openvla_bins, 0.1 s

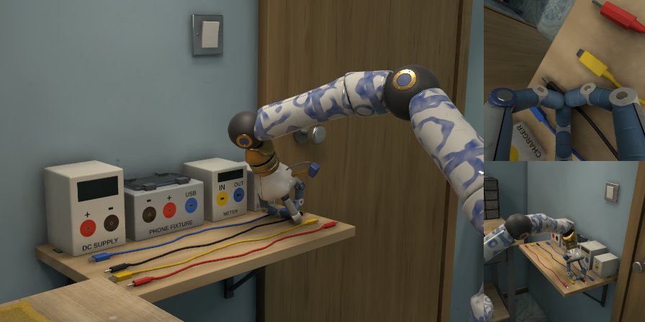R 112 120 1383, 41 72 56, -58 68 -45, 3, tips 0 -9 130, 9 4 133, -9 4 133. Base. Camera 398, 0 -98 -20

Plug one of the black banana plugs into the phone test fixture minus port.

128 127 128 128 128 128 0 128 127 129 128 128 128 128 128 128 128 128 128
